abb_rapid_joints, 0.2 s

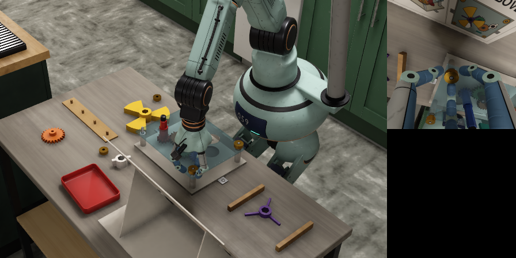R joints -21 21 104 -5 45 123, 425 171 69, -1 0 -100, -15 -99 0, 33, tips 0 -25 147, 21 13 146, -21 12 147. Torso joints 165. Base. Camera 1171 1030 1115, -51 -59 -63, -77 64 2
MoveAbsJ [-21.1,21.2,104.3,-5.1,45.0,123.1], vmax, fine, tool0;
g_MoveTo 33.4;
Set_thumb [0.0,-24.7,146.5];
Set_index [21.4,12.5,146.2];
Set_middle [-21.4,12.2,146.6];
Set_torso [165.2];
Set_base [0.0,0.0,0.0];

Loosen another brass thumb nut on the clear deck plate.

MoveAbsJ [-21.2,21.1,104.5,-5.5,44.6,152.5], vmax, fine, tool0;
g_MoveTo 16.9;
Set_thumb [0.0,-17.7,146.0];
Set_index [14.9,8.5,145.7];
Set_middle [-14.3,8.2,145.6];
Set_base [-0.1,-0.1,0.0];
